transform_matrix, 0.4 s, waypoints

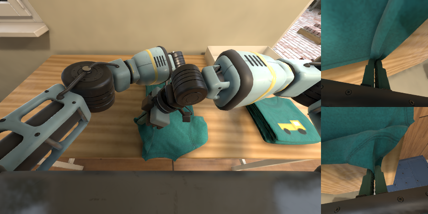R 384 67 907, 0 62 -78, -100 0 -1, 5. L 677 50 836, 41 54 -73, -12 83 55, 4. Base. Head 0 55. Camera 205 0 1240, 57 0 -82, 0 -100 0
right matrix: 0.004 -1.000 0.004 0.384 -0.782 -0.001 0.623 0.067 -0.623 -0.006 -0.782 0.907; gripper: 0.005
left matrix: -0.906 -0.120 0.405 0.677 0.133 0.828 0.544 0.050 -0.401 0.547 -0.735 0.836; gripper: 0.004
base: 0.000 0.000 0.000
head: 0.001 0.960

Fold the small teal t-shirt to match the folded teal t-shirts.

right matrix: 0.004 -1.000 0.004 0.384 -0.786 -0.001 0.618 0.092 -0.618 -0.006 -0.786 0.927; gripper: 0.004
left matrix: -0.914 -0.094 0.395 0.677 0.113 0.876 0.468 0.064 -0.391 0.473 -0.790 0.844; gripper: 0.007
head: 0.000 0.944
